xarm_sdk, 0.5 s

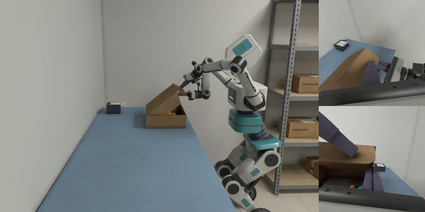R 564 -146 181, 100 -4 1, -4 -100 -7, 2. L 499 -91 253, 45 -67 -59, -83 -56 0, 0. Base. Camera 712 2005 611, -2 -97 -24, -100 2 0
right.set_servo_cartesian([564.4, -145.8, 181.5, -83.2, -86.2, -99.1])
right.set_gripper_position(17)
left.set_servo_cartesian([499.4, -91.5, 252.7, 180.0, -53.8, -56.1])
left.set_gripper_position(0)
base.move(0.0, 0.0, 0.0)

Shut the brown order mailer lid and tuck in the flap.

right.set_servo_cartesian([564.4, -146.0, 183.0, -76.9, -86.1, -105.6])
right.set_gripper_position(27)
left.set_servo_cartesian([508.7, -91.6, 233.7, 179.9, -51.6, -51.1])
left.set_gripper_position(27)
